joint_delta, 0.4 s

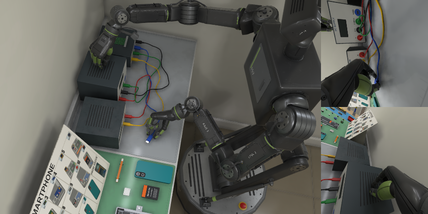R joints 67 30 -52 55 80 -64 -35, 657 -208 166, 5 5 -100, 68 73 7, 0, tips 15 38 125, 16 56 126, 6 43 74, -10 41 66, -21 39 59. L joints 20 7 -61 97 -33 -84 11, 449 40 13, 39 63 -67, -84 54 2, 7, tips 15 -32 125, 15 -65 126, 7 -43 74, -10 -40 66, -21 -39 60. Torso joints 461. Base. Camera 562 750 1345, -10 -53 -84, -100 5 8

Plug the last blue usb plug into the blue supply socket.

R486495498488501512488500t501498501i500500500m500500499r500500500l500500500 L501499501497503501499494t500499499i501504500m500500500r500500500l500500500 B500500500
